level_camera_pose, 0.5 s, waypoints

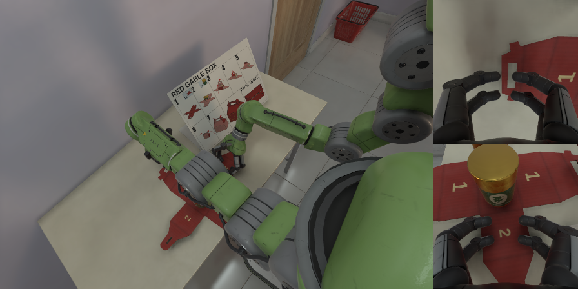R -52 776 363, -44 77 -47, -73 0 69, 40, tips 19 -28 131, 18 28 131, -18 28 131, -18 -28 131. L -292 761 393, 0 100 0, 81 0 -58, 17, tips 19 17 131, 18 -16 131, -18 -17 131, -18 16 131. Base. Camera 791, -9 85 52, 99 10 0
R487694341456577453427500569040t500500500i500500500m500500500r500500500 L427690348500600500581500442017t500500500i500500500m500500500r500500500 B500500500

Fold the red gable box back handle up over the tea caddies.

Rt500501500 L426699348500600500581500442017
